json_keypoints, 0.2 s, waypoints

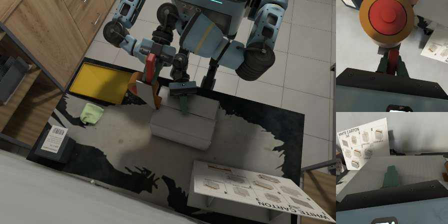R 542 103 917, 85 47 -25, 48 -87 -1, 0. L 564 -28 1113, 87 4 -49, -11 99 -10, 22. Base. Camera 883 200 1727, -35 -18 -92, -41 91 -2
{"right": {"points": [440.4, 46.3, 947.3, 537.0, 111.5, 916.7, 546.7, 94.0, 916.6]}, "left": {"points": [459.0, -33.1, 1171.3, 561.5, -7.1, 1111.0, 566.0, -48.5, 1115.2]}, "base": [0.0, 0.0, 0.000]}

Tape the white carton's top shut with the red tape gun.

{"right": {"points": [443.9, 45.5, 940.2, 540.4, 109.1, 906.4, 549.9, 91.5, 906.3]}, "left": {"points": [457.7, -1.8, 1159.0, 561.6, 8.9, 1099.2, 563.8, -10.7, 1102.7]}, "base": [0.9, 0.2, 0.000]}
